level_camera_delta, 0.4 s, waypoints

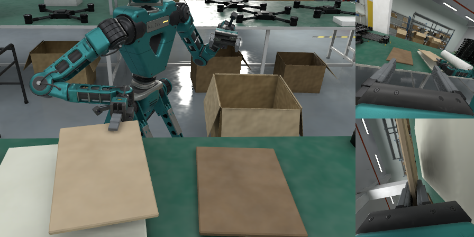R -190 534 844, -4 8 -100, -2 100 9, 16. L 191 391 1269, -18 7 -98, -98 -13 17, 94. Camera 635, 1 50 87, 100 -1 0

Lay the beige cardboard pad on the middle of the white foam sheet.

R420510460503507501493 L500500500
